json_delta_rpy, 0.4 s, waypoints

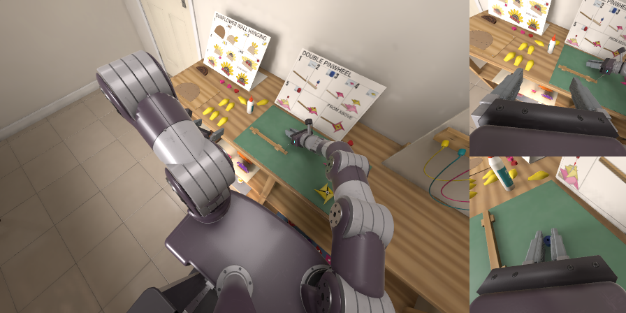R 623 159 25, 40 74 -55, 88 -47 1, 17. L 288 391 222, 86 12 -50, 16 -99 4, 94. Base. Camera -6 42 794, 38 29 -88, 61 -79 0

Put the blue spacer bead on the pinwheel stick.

{"right": {"position": {"x": -1.0, "y": -1.0, "z": 10.5}, "rotation": {"roll": -0.1, "pitch": 0.2, "yaw": 0.3}, "grip": 0.00}, "left": {"position": {"x": 0.1, "y": 0.0, "z": -0.1}, "rotation": {"roll": 0.1, "pitch": -0.1, "yaw": 0.0}}}
